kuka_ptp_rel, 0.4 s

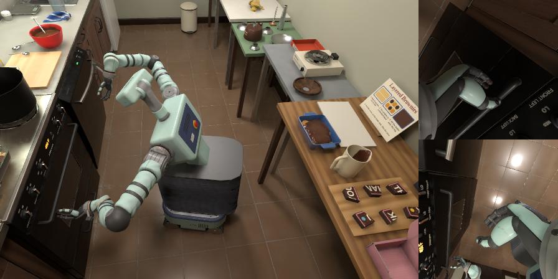R joints 105 86 -44 111 -91 95 -44, 571 -152 921, 29 89 -34, -11 -33 -94, 32, tips 13 17 104, 18 61 105, 3 62 106. L joints 37 102 -50 126 -8 -71 -31, 585 452 708, 89 22 40, -39 -10 92, 34, tips 13 -16 104, 17 -63 106, 4 -62 105. Torso joints 24. Base. Camera -116 906 1858, 4 -66 -75, -99 -11 4

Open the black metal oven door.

R: GRIP(31.8)
L: PTP_REL {A1 4.67, A2 -2.72, A3 1.74, A4 -4.09, A5 4.29, A6 4.04, A7 -7.30}
L: GRIP(22.2)
L: SET_thumb({thumb_x 0.1, thumb_y -3.3, thumb_z -0.5})
L: SET_index({index_x 0.0, index_y 3.8, index_z -0.6})
L: SET_middle({middle_x 0.0, middle_y 2.0, middle_z -0.1})
